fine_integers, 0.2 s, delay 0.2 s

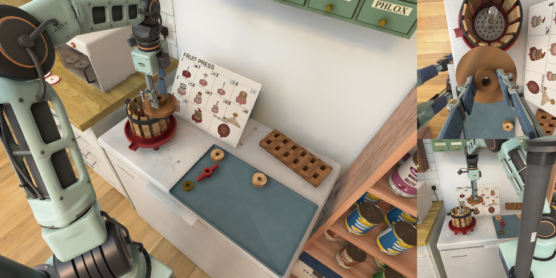R 484 217 279, 0 0 -100, 100 9 0, 41. Base. Camera 27 -236 815, 55 32 -77, 51 -86 1
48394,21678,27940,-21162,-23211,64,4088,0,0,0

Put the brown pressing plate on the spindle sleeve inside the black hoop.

50961,31038,30571,-21000,-23322,-94,3120,-11,17,0
